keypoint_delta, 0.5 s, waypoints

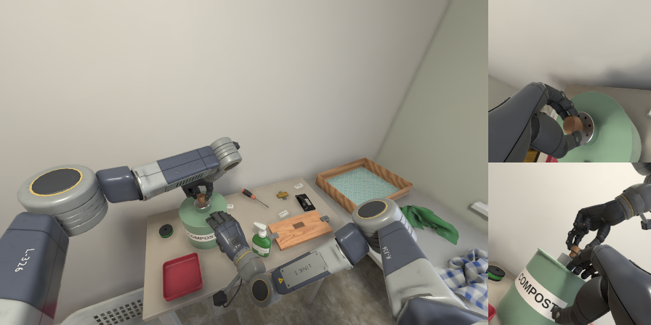R -96 545 382, -47 58 66, -34 -81 47, 62, tips 15 8 125, 21 86 126, 4 86 125, -12 86 122, -27 88 109. L -142 469 465, 1 100 1, 90 0 -43, 23, tips 16 -29 124, 24 -66 125, 6 -67 125, -10 -43 56, -22 -42 51. Base. Camera 661, 0 58 81, 100 0 0

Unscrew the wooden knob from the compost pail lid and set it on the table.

R498506501500495501508522491t500500500i500492500m500482497r500499500l500500500 L501496501487500522509500474t501481494i499508498m500511496r500500500l501501500 B500500500
